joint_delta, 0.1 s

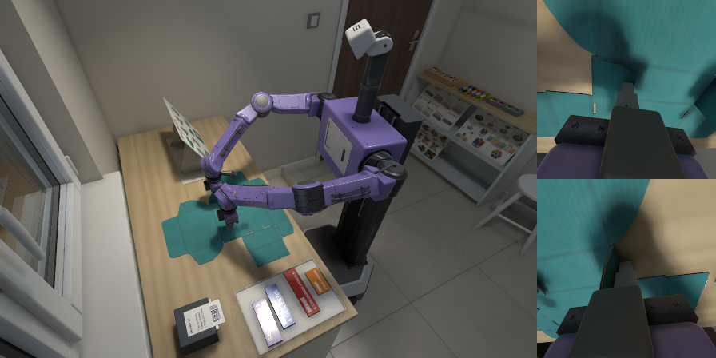R joints 97 15 49 61 -43 -70 47, 612 -146 755, 0 0 -100, 15 -99 0, 0. L joints 95 8 55 64 -46 -68 74, 584 35 765, 1 -10 -99, 15 -98 10, 0. Torso joints 690. Base. Camera 653 797 1746, -22 -70 -69, -96 28 2

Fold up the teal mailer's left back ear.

R569572483624477513527500 L560536499563514463529500 T501 B500500500
